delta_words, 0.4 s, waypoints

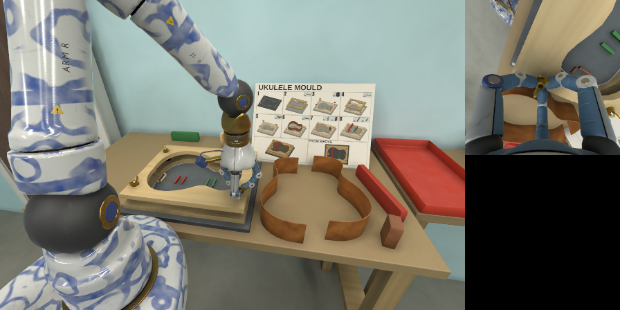R 1 381 454, 0 100 2, 20 -2 98, 11, tips 0 -17 132, 10 6 132, -11 6 132. Base. Camera 463, -2 51 86, 100 4 0

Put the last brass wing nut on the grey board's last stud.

R down 7 close 11t500507496i494496496m508494495
